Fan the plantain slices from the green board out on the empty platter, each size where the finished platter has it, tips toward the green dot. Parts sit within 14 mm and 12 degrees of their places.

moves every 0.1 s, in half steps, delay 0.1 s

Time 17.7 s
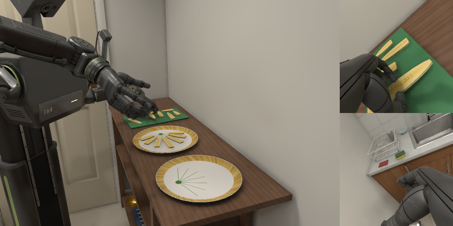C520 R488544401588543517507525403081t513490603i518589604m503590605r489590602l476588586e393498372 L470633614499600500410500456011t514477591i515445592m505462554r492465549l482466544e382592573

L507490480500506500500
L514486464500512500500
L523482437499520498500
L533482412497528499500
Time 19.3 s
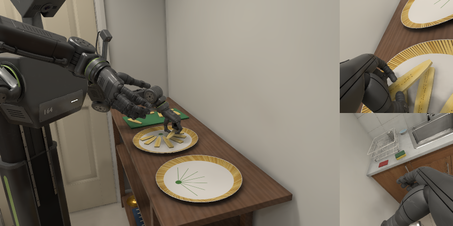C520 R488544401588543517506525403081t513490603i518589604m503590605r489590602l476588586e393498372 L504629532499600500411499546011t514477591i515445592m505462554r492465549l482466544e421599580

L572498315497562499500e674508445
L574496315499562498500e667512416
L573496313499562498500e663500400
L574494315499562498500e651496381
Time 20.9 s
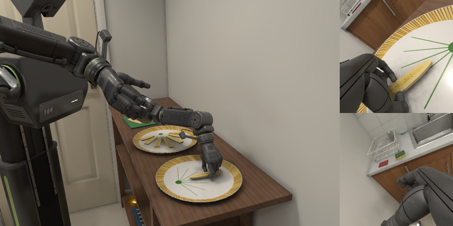C520 R488544401588543517507525403081t513490603i518589604m503590605r489590602l476588586e393498372 L532639464499600500469500595011t514477591i515445592m505462554r492465549l482466544e471599536

L498506501
hold
hold
L498498501t500499499i500504498
L498494501t500499500i500501500
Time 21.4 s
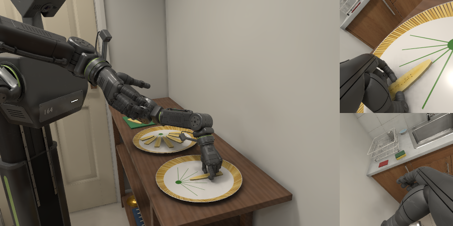C520 R488544401588543517507525403081t513490603i518589604m503590605r489590602l476588586e393498372 L532640464499600500469500595011t514477590i515445592m505462554r492465549l482466544e471599536

L498486501t500501500i500499500
L499474503t500502500
L500454504t500502500i500498500
L497438510499498498500t500503500i500498500
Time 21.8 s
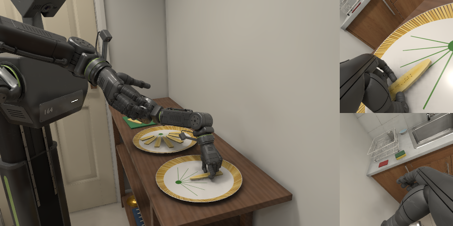C520 R488544401588543517507525403081t513490603i518589604m503590605r489590602l476588586e393498372 L532638464499600500469500595013t514479591i515444592m505462554r492465549l482466544e472598536

L496442523499494498500t499506500i499493500m500501503r500500502l500500501
L494458541497486497500t499508500i499490499m500501505r500502503l500501503
L493476571495476493500i499492499m500501506r500501505
L488488601491466488500m500500505l501502503
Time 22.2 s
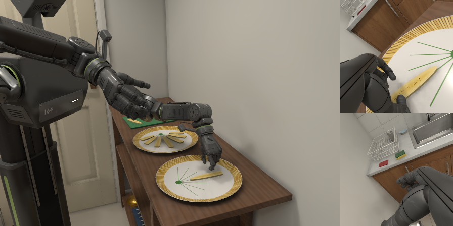C520 R488544401588543517507525403081t513490603i518589604m503590605r489590602l476588586e393498372 L532630468501600499465501594024t513486591i514436592m505463558r492466551l482467546e471598542

L484490637488456479500r500499503l501501502
L479490667482448470500m500500502r500500502l500501502e388510648
L472488689479442463500l500500501e356504654
L464486701477438457500l500500501e326502638
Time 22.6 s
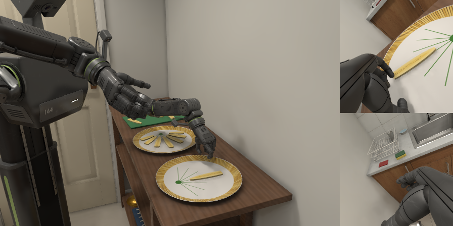C520 R488544401588543517507525403081t513490603i518589604m503590605r489590602l476588586e393498372 L530628489512599494444512582027t513488591i513433591m505463562r492466555l482468548e455600564

L454484702479436457500e303504606
L448484703483434457500e289512565
L436488701487432462500l500499501e285518521
L427492700494430468500e290520485
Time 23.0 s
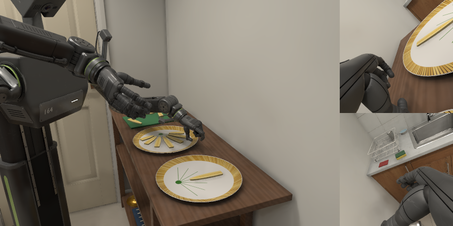C520 R488544401588543517507525403081t513490603i518589604m503590605r489590602l476588586e393498372 L524626519537592490426536557027t513488591i513433591m505463562r492466555l482468549e425601577

L414496694498428479500e305520456
L403498688502426489500e324516433
L391502679503424503500e347512420
L380506671501422514500e367498429
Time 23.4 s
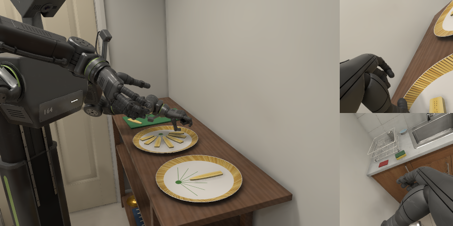C520 R488544401588543517507525403081t513490603i518589604m503590605r489590602l476588586e393498372 L512625549549587504415546526027t513488591i513433591m505463562r492466555l482467550e396603570

L368510663497420527500e388482445
L357512656490420536500
L346514650481420540500
L339514644475420540500
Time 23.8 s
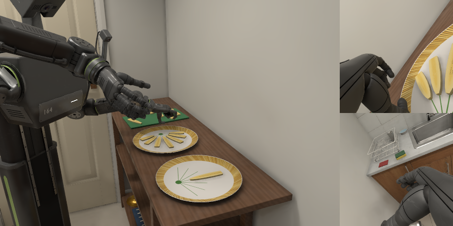C520 R488544401588543517507525403081t513490603i518589604m503590605r489590602l476588586e393498372 L489626577528594518407531482027t513488591i513433591m505463562r492466555l482467550e380599563

L335514635469424536500e432468468
L337514623467428532500e440466472
L353516606469436525500
L369518589475446518500
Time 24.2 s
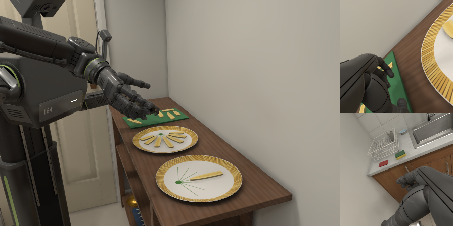C520 R488544401588543517507525403081t513490603i518589604m503590605r489590602l476588586e393498372 L464628596506599508417510445027t513488591i513433591m505463562r492466555l482467550e370594559

L396526570483458511500
L423530551490468506500e472478487
L450532532495480504500e479480495
L470528518497488503500e486482503
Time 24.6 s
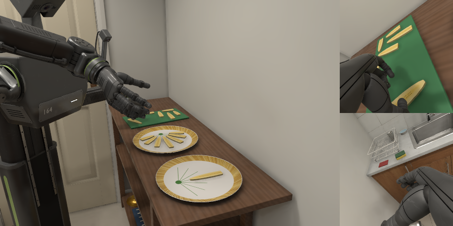C520 R487544401588543517507525403081t513490603i518589604m503590605r489590602l476588586e393498372 L451632604501600501429502430027t513488591i513433591m505463562r492466555l482467550e365590556

L484522508e493490503
L493514503
hold
hold
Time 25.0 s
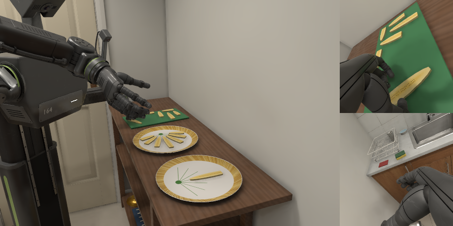C520 R488544401588543517507525403081t513490603i518589604m503590605r489590602l476588586e393498372 L448635606500600500431500427027t513488591i513433591m505463562r492466555l482467550e364589557

hold
L500500500
hold
hold
L501502502
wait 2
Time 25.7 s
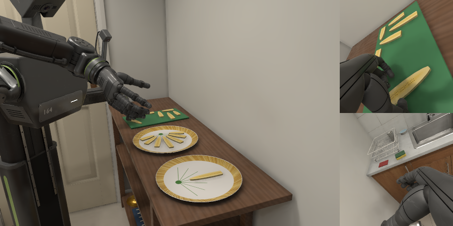C520 R488544401588543517507525403081t513490603i518589604m503590605r489590602l476588586e393498372 L448635606500600500431500427027t513488591i513433591m505463562r492466555l482467550e364589557

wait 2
L499506498t500495500i500505500
L499514496
L497518497i500505500
L497516499i501505500
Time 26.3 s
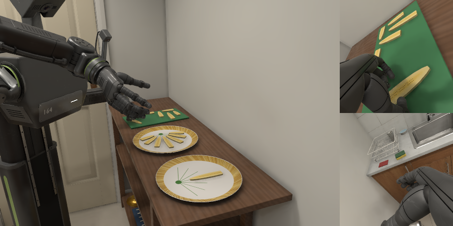C520 R488544401588543517507525403081t513490603i518589604m503590605r489590602l476588586e393498372 L448637606500600500431500427021t513484591i514438591m505463562r492466555l482467550e364590556

L498510501i501505500
Lt501499500i501505500
Lt501497500i500505500
Lt501496500i500505500
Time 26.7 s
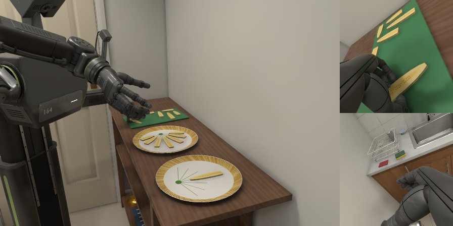C520 R488544401588543517507525403081t513490603i518589604m503590605r489590602l476588586e393498372 L448638606500600500431500427016t514482591i515443591m505463562r492466555l482467550e364590556

Lt500496500i500505500
Lt500498500i500501500
Lt500498499i501502499
Lt500497498i501504498m500500497r500500498l500500498
L498498501
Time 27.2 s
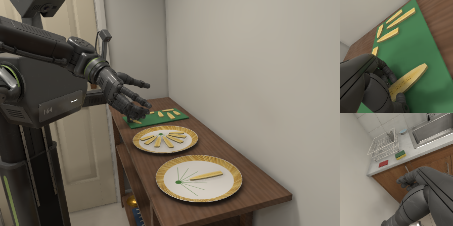C520 R488544401588543517507525403081t513490603i518589604m503590605r489590602l476588586e393498372 L448638606500600500431500427012t514479591i515446592m505463562r492466555l482467550e364590556

L500494500t500496499i500506498r500500497
L500486500m500500497l501500498
L500480500i501506498r500500498
L498476501i501505498m500500497r500500498l501500498
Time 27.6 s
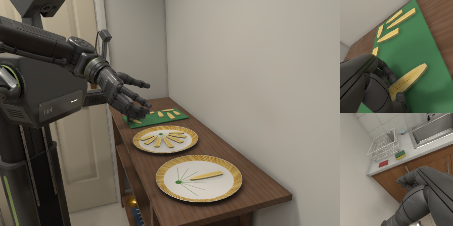C520 R488544401588543517507525403081t513490603i518589604m503590605r489590602l476588586e393498372 L448637606500600500431500427011t514478591i515446592m505463558r492466552l482467547e364590556

L498476501
L500478500m500500498r499500498l500500498
L500480500
hold
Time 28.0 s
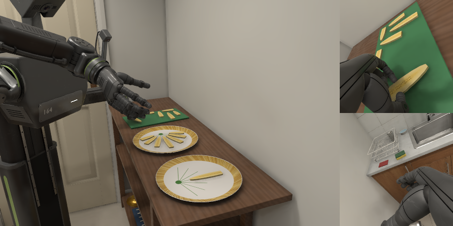C520 R488544401588543517507525403081t513490603i518589604m503590605r489590602l476588586e393498372 L448634606500600500431500427011t514478591i515446592m505463555r492467550l483467545e364588557

hold
Lm500499499r500499499l500499499
hold
hold
L501498497
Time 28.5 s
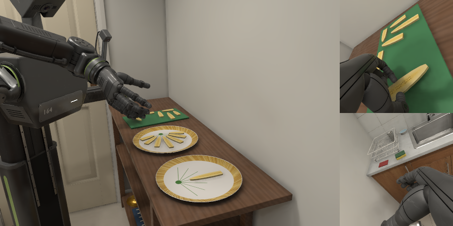C520 R488544401588543517507525403081t513490603i518589604m503590605r489590602l476588586e393498372 L448633606500600500431500427011t514478591i515446592m505462554r492466548l482466544e364588558

L506496493500502500500
L520490486500508500500r500499500l500499500
L539486474500514500500
L570482454500524500500
L597482435499532498500
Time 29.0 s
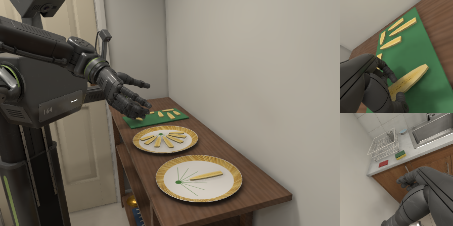C520 R487544401588543517507525403081t513490603i518589604m503590605r489590602l476588586e393498372 L452631603500600500428500430011t514478591i515446592m505462554r492465548l482465544e366589560

L626486410499542498500
L647490394499550498500
L659494378500558500500
L661496367500562500500e641532572
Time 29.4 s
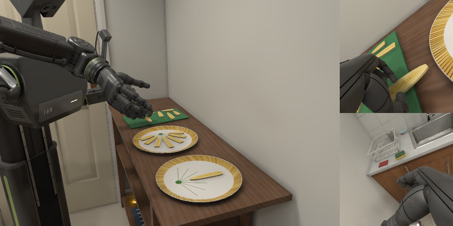C520 R487544401588543517507525403081t513490603i518589604m503590605r489590602l476588586e393498372 L471630590500600500415500448011t514478591i515446592m505462554r492465548l482465544e380594570

L655496356500564500500e651526564
L645496349499564498500e657520551
L634496341499564498500
L620496333499564498500
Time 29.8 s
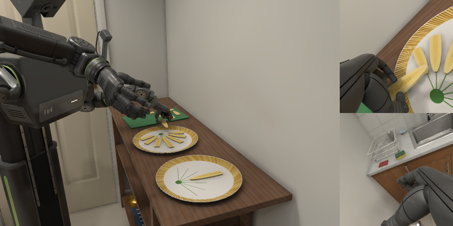C520 R488544401588543517506525403081t513490603i518589604m503590605r489590602l476588586e393499372 L498629565500600500401500483011t514478591i515446592m505462554r492465548l482465544e403598579

L606496324497564499500
L590498317497564499500
L576496310497564499500e656488489
L563498302499564498500e652488471
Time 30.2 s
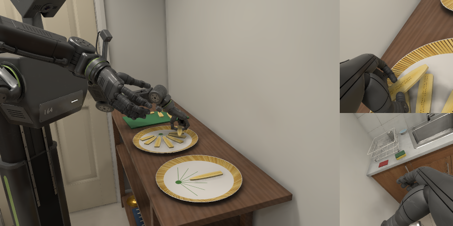C520 R488544401588543517506525403081t513490603i518589604m503590605r489590602l476588586e393498372 L513629541500600500401500513011t514478591i515446592m505462554r492465548l482465544e428599579

L548498297499564498500e644498446
L538498292497564499500e629516413
L526496290497562499500
L519496295497558499500
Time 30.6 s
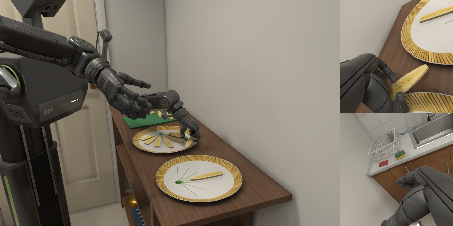C520 R488544401588543517506525403081t513490603i518589604m503590605r489590602l476588586e393498372 L521630510500600501411499545011t514478591i515446592m505462554r492465548l482465544e449600569

L511500313497552499500
L506506339497546499500
L502516377497536499500
L500526412497524499500
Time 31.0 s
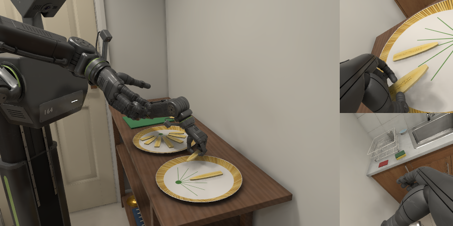C520 R488544401588543517506525403081t513490603i518589604m503590605r489590602l476588586e393498372 L524630482500600501426499568011t514478591i515446592m505462554r492465548l482465544e461603552

L499534447497514499500
L497538471497508499500
L497536486
L498532494
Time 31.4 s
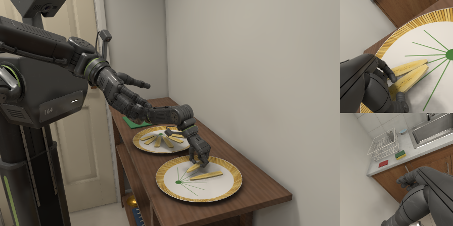C520 R488544401588543517507525403081t513490603i518589604m503590605r489590602l476588586e393498372 L524635473500600500432500574011t514478591i515446592m505462554r492465548l482465544e461604547

L497522499
L498514501
hold
hold
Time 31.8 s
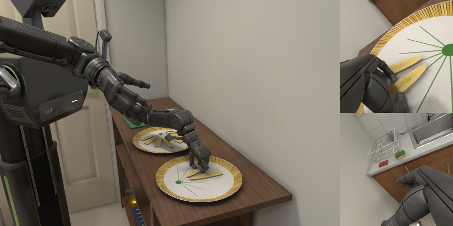C520 R488544401588543517507525403081t513490603i518589604m503590605r489590602l476588586e393498372 L524639473500600500433500574011t514478591i515446592m505462554r492465548l482465544e460605547

hold
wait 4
L496498500
hold
hold
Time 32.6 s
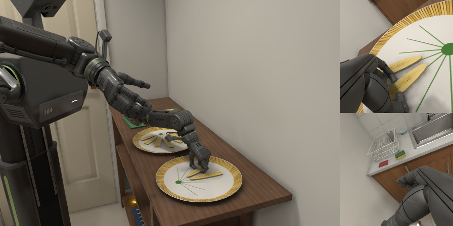C520 R488544401588543517507525403081t513490603i518589604m503590605r489590602l476588586e393498372 L524639473500600500433501574011t514478591i515446592m505462554r492465548l482465544e460605547

hold
hold
L498496501t500498499i500503499
L498494501t500500499i500501500
L499486503t500501500i500499500
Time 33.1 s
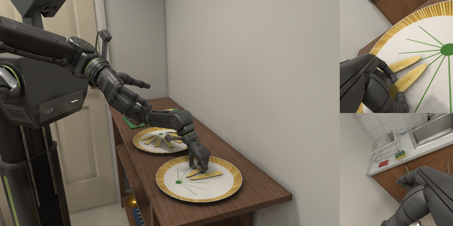C520 R488544401588543517507525403081t513490603i518589604m503590605r489590602l476588586e393498372 L524639473500600500433501574011t514478591i515446592m505462554r492465548l482465544e460605547

L499476503t500502500i500498500
L500456504t500503500i500497500
L502442510500498500500t499504500i499495500m500500501r500500501l500500501
L508444525499494498500i499494499m500501504r500501504l500502502
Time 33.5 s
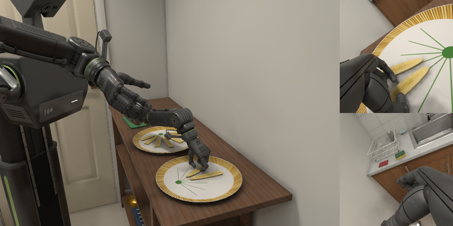C520 R488544401588543517507525403081t513490603i518589604m503590605r489590602l476588586e393498372 L524635473500600499433501574015t514481591i514444592m505462554r492465549l482465544e462604548

L515460545500490496500m500501506r500500503l500501502
L528476577498484488500m500501506r500500503l501502503
L539486611497476480500t500500499m500500504r500500503
L549490648494470468500r500500502l501501502
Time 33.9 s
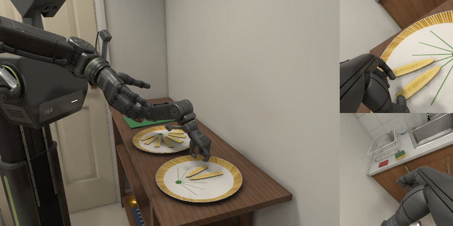C520 R488544401588543517507525403081t513490603i518589604m503590605r489590602l476588586e393498372 L527629481504600499429503570019t513483591i514438591m505464560r492465552l482467547e460602554

L553488677492464458500m500500501r500500502
L554486696495462448500m500500501l500500501e409484604
L550484708500460444500l500500501e399488588
L542486713507460446500r500501501l500500501
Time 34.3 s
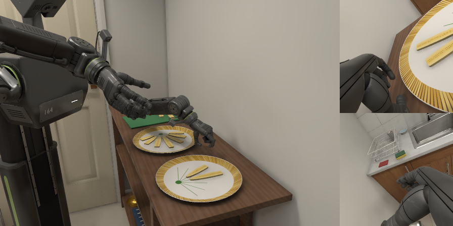C520 R488544401588543517507525403081t513490603i518589604m503590605r489590602l476588586e393498372 L536627507525597498419522555019t513483590i514438591m505464562r492466555l482468549e447599571

L531486713511460451500
L518490714515458462500
L505494713518456474500
L488498713517452489500
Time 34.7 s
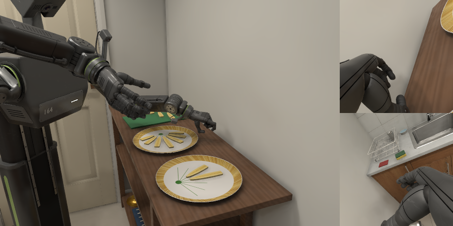C520 R488544401588543517507525403081t513490603i518589604m503590605r489590602l476588586e393498372 L542625541548587510417541539019t513483590i514438591m505464562r492466555l482468550e433598579

L473502712513448501500
L457504710508444514500
L442508709499440526500
L428510706492438535500
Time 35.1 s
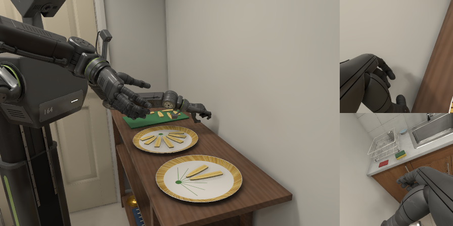C520 R488544401588543517507525403081t513490603i518589604m503590605r489590602l476588586e393498372 L538625574542587527409538518019t513483590i514438591m505464562r492466555l482468550e424596583

L416512704484436541500
L406512700480436542500
L400512691477440541500
L402514673477446535500
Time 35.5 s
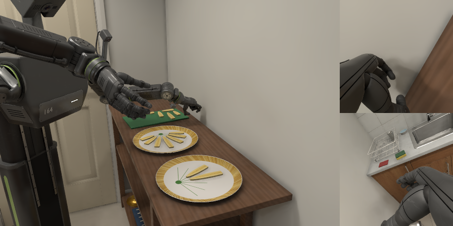C520 R488544401588543517507525403081t513490603i518589604m503590605r489590602l476588586e393498372 L525627605514595529403519485019t513483590i514438591m505464562r492466555l482468550e421589588

L410518649481454529500
L425524617486464520500
L441530585492474514500
L461530554497484508500
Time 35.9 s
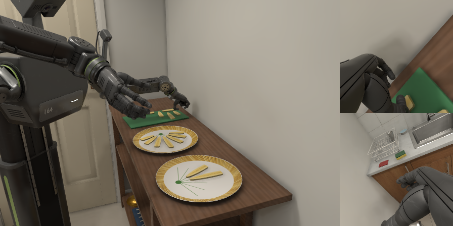C520 R488544401588543517507525403081t513490603i518589604m503590605r489590602l476588586e393498372 L511630628495598520408503461019t513483590i514438591m505464562r492466555l482468550e420586591

L476528531500490504500
L486520514
L493514505
hold
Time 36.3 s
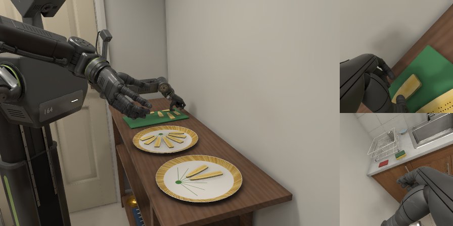C520 R488544401588543517507525403081t513490603i518589604m503590605r489590602l476588586e393498372 L507634633491598518410500456019t513483590i514438591m505464562r492466555l482468550e420586590

hold
hold
hold
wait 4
L497496497
